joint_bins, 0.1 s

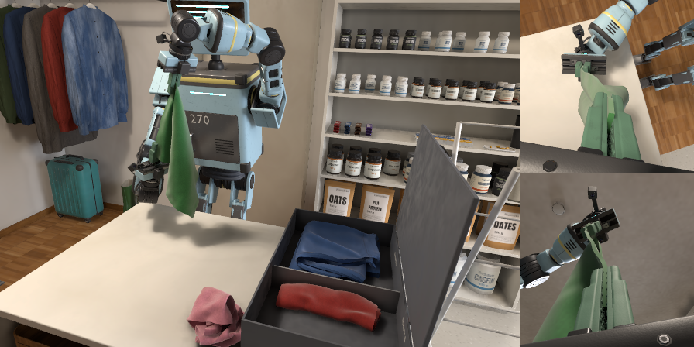R joints 45 1 -43 60 12 80 -141, 491 -8 1140, 7 29 95, 96 -28 2, 3. L joints 145 14 -122 65 -21 88 -76, 468 52 1328, -17 -37 -91, -89 46 -2, 3. Torso joints 507. Base. Camera 1455 673 1467, -89 -28 -35, -31 95 4

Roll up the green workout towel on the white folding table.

128 128 128 128 128 128 128 1 128 128 128 128 128 128 128 1 128 128 128 128
